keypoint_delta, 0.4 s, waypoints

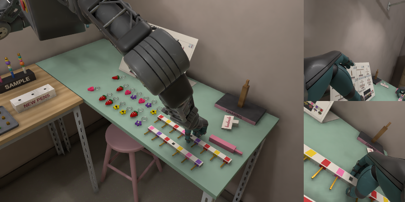R 166 710 682, -1 100 1, 70 0 71, 29, tips 17 21 125, 24 66 125, 6 65 125, -10 40 66. L -272 414 1205, 57 52 -63, -82 38 -43, 96, tips 15 12 123, 21 -106 124, 4 -106 125, -13 -107 122. Base. Camera 724, 0 61 79, 100 0 0

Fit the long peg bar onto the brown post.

R496511501523500519486499482t501531491i498484496m499485495r500500497 L499499501500499500500500500 B500500500
